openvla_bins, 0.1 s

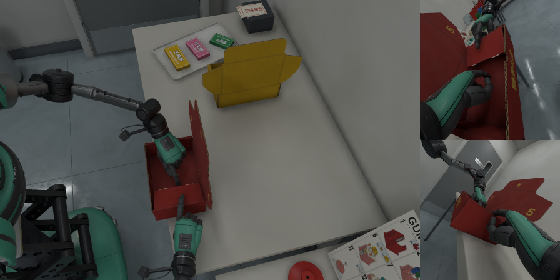R -72 236 1081, 6 -19 98, 6 -98 -20, 0, tips 32 79 92, 29 116 119, 5 40 64, -10 37 59, -22 38 55. L -130 95 1194, 3 57 82, -60 -64 47, 0, tips 33 -78 95, 29 -110 121, 6 -40 64, -10 -37 58, -22 -38 55. Base. Camera 1842, 0 -54 -84

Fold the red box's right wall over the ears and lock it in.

128 128 128 128 128 128 0 128 128 130 128 128 128 128 128 128 128 128 128 128 128 128 128 128 128 128 128 128 0 128 128 128 128 128 128 128 128 128 128 128 128 128 128 128 128 128 128
